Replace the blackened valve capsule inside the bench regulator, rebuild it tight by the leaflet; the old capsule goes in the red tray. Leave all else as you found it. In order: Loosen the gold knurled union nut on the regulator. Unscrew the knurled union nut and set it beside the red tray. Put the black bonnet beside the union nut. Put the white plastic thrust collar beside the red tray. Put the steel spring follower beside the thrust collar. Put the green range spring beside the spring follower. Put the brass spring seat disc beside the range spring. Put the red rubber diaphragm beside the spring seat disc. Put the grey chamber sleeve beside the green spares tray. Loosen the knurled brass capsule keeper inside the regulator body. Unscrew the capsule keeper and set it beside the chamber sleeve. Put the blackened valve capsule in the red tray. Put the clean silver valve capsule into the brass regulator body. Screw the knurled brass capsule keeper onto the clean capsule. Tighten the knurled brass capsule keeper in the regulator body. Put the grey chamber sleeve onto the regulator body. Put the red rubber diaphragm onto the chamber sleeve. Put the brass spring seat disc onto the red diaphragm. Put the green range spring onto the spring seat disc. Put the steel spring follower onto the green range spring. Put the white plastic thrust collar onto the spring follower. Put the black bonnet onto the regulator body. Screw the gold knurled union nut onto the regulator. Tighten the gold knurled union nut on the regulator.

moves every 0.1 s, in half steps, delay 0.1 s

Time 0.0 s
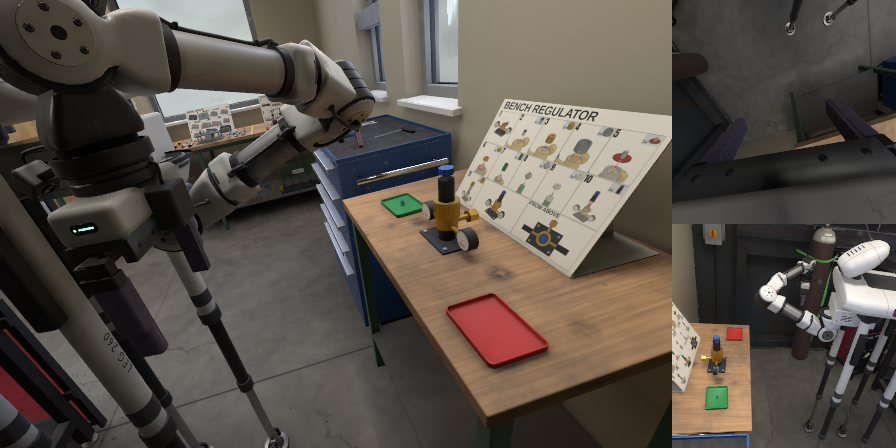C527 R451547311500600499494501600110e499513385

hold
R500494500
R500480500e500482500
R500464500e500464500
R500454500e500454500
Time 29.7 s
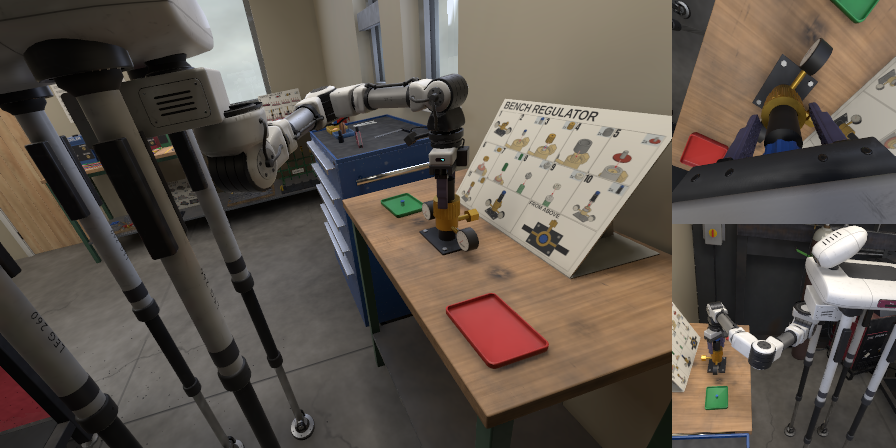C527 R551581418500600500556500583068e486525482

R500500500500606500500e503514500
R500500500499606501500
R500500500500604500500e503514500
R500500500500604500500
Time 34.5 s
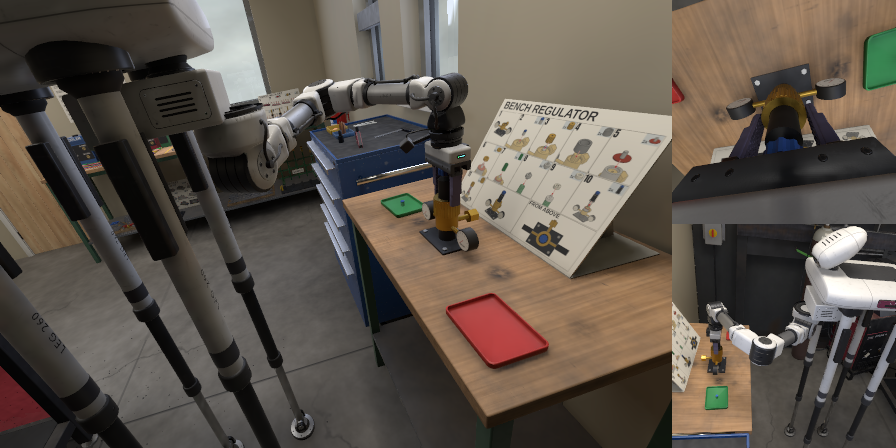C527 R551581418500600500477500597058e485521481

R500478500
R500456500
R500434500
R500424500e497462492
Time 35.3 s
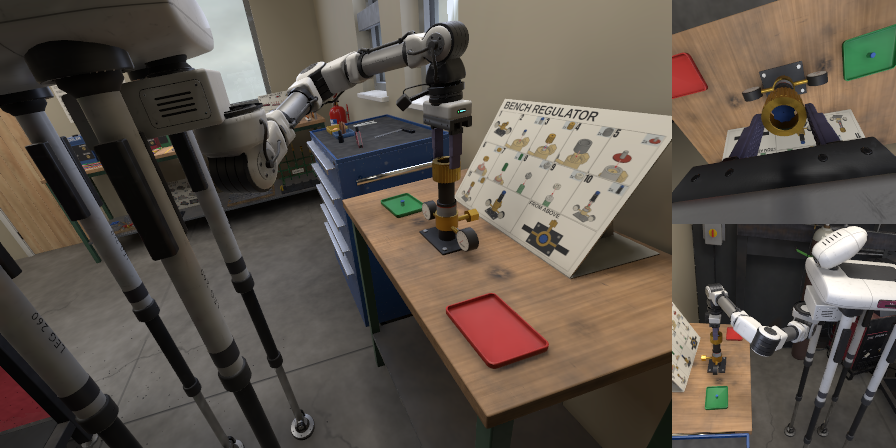C527 R551557418500600500478500597058e484511479

R512450468e524472476
R524484438e550482465
R530520422e563494460
R531546420e564508461
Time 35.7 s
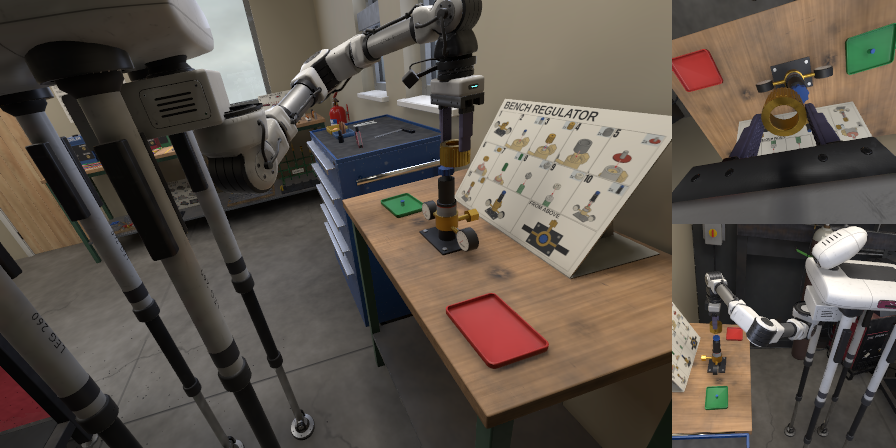C527 R554549409500600500478500598058e489505474

R528560423e563518463
R526566426e560522463
R525572431e556524462
R525576436
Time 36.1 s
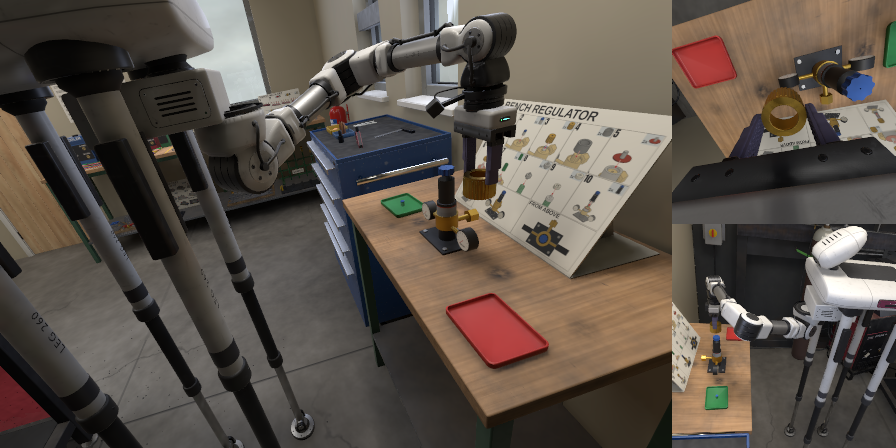C527 R560563392500600500478500598058e503507465

R522582442
R520586448
R516590455e539542468
R512590463e533542473
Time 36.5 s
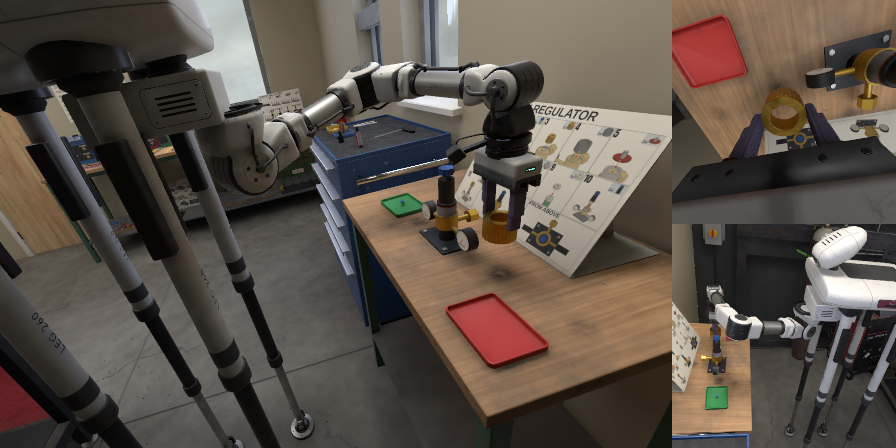C527 R564578381500600500478500597058e514516457

R507580477e524538479
R504566490
R501544496
R501526499
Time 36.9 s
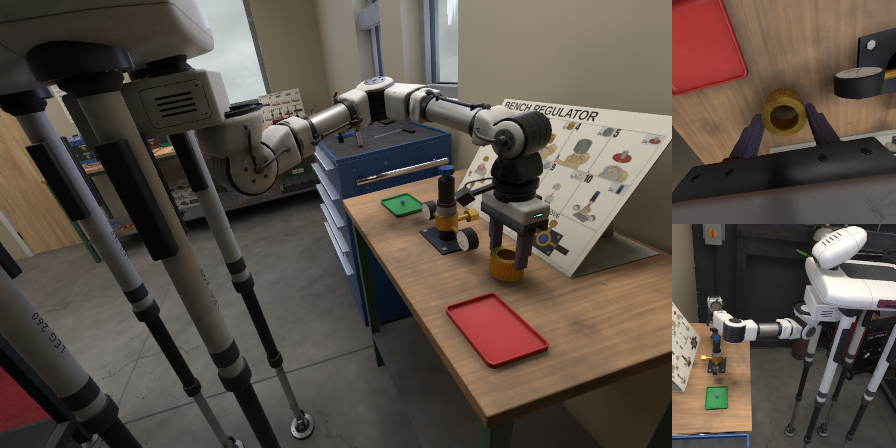C527 R566596375500600500478500597058e520524453

hold
R499502501
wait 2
R499502501501500501514
hold
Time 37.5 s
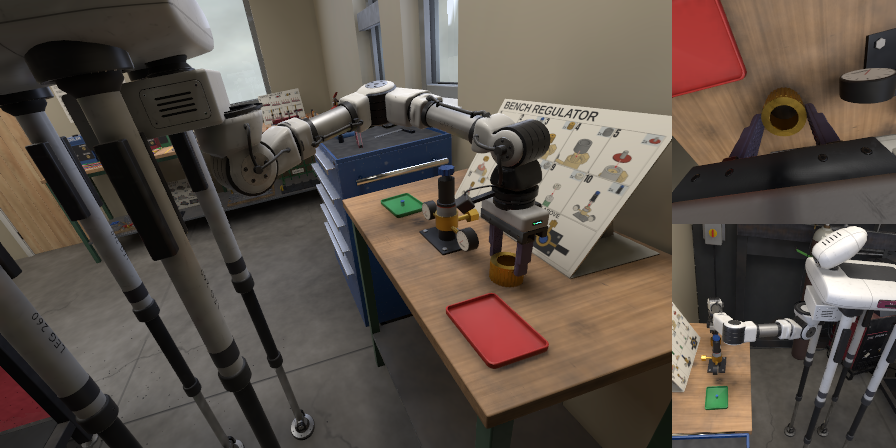C527 R566599375500600500478500597058e520526452

hold
hold
hold
hold
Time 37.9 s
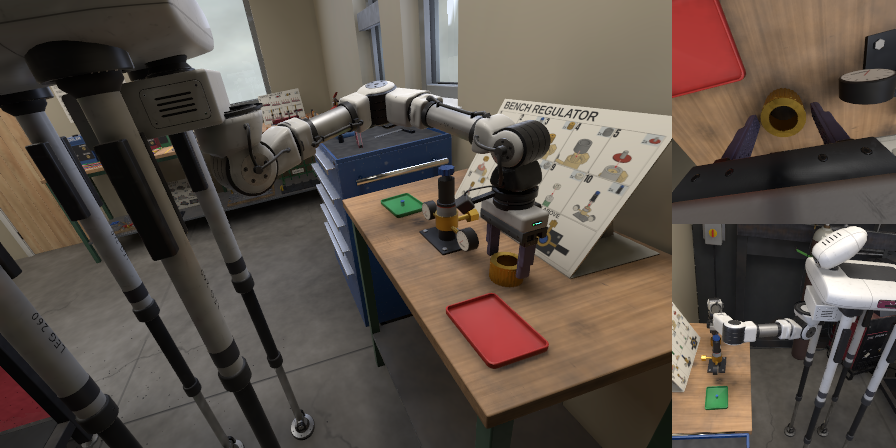C527 R566600375500600500478500597072e520526452

R501490499
R501472499
R499448504500500500483
R496426510e485460511
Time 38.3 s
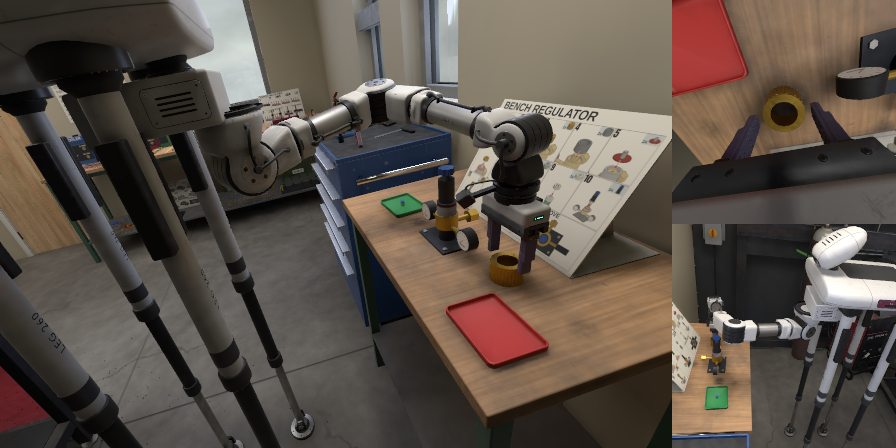C527 R566595375500600500478500597072e520525452

R493414520e477452517
R488412532e469452523
R484418545500500500500e461458532
R480424555e454466539
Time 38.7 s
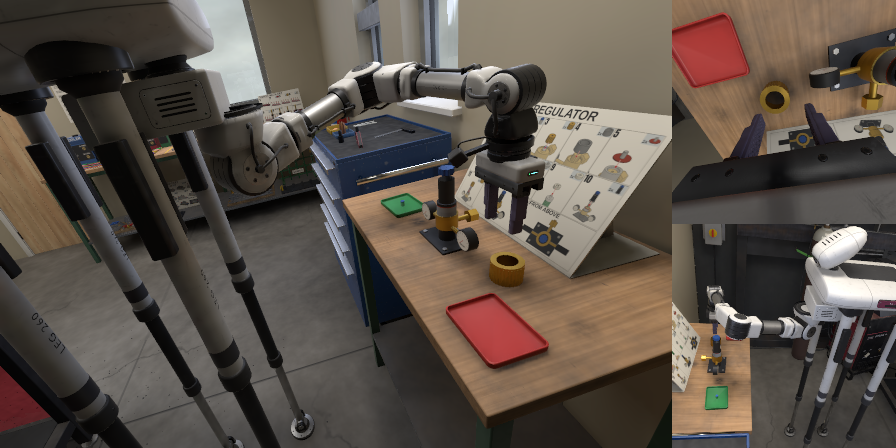C527 R564577381500600500478500597055e515516456

R478432564e449470542
R474438571e443474543
R473446575e439480544
R470454578e436486545
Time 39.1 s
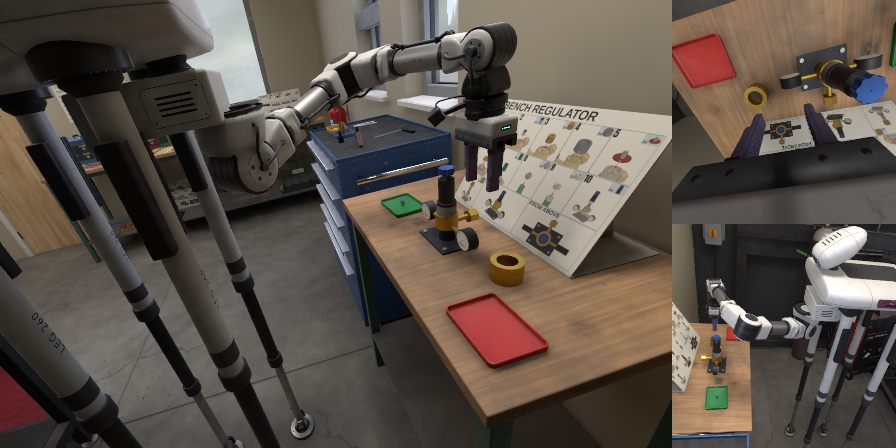C527 R559562395501600500478500597055e504509465

R469464582e433492545
R468476584e432500543
R474492571e444506536
R484510548e462510525
